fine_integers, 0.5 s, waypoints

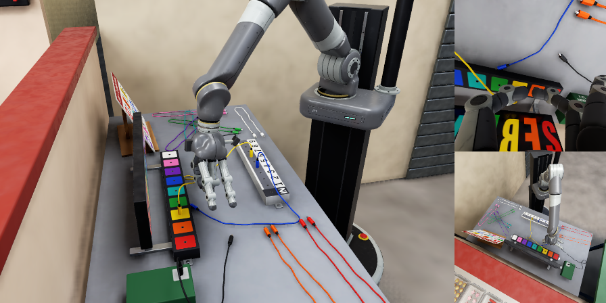R 651 -174 922, 19 0 -98, 51 85 10, 6, tips 0 -16 158, 30 122 160, 0 13 160, -30 125 157. Base. Camera 1370 367 1535, -74 -47 -48, -53 85 -1
65126,-17402,92212,7989,28471,716,561,0,-1594,15821,3035,12176,15963,0,1297,15999,-3034,12477,15659,0,0,0

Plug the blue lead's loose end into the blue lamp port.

65250,-17395,85685,7974,28386,798,597,0,-1581,15824,3034,12642,15507,0,1342,16040,-3034,12535,15659,40,-3,0
